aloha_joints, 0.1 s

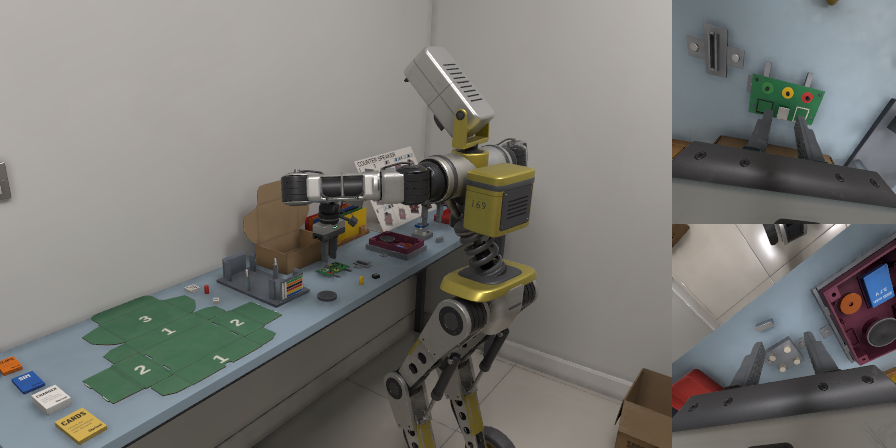R joints 79 63 -92 121 -100 83 -111, 367 -244 88, 1 0 -100, 17 98 0, 55. L joints 86 50 -106 109 -99 73 -107, 407 208 49, 0 0 -100, -21 98 0, 32. Torso joints 391. Base. Camera -900 1265 727, 73 -61 -32, -64 -77 0
[1.508, 0.866, -1.857, 1.897, -1.720, 1.272, -1.870, 0.29, 1.384, 1.097, -1.600, 2.111, -1.751, 1.445, -1.941, 0.50, 0.391, 0.000, 0.000, 0.000]

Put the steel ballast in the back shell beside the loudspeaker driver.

[1.508, 0.866, -1.857, 1.896, -1.721, 1.273, -1.870, 0.29, 1.343, 1.193, -1.623, 2.130, -1.789, 1.399, -2.061, 0.50, 0.391, 0.000, 0.000, 0.000]
